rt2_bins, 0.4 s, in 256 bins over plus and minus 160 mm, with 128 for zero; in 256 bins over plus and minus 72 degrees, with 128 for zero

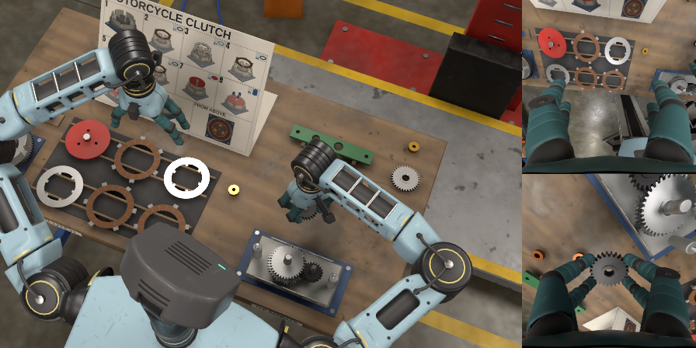R 442 -129 100, 2 1 -100, -70 71 -1, 36, tips 19 -26 130, 19 27 130, -19 27 131, -19 -26 131. L 433 200 307, 0 0 -100, 0 -100 0, 112, tips 19 66 131, 19 -66 131, -19 -66 131, -19 66 131. Base. Camera -161 -191 1466, 43 12 -90, 29 -96 1

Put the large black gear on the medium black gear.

0 67 102 132 127 127 173 205 128 128 128 128 128 128 128 128 128 128 128 128 128 128 128 128 128 128 0 128 128 128 128 128 128 128 128 128 128 128 128 128 128 128
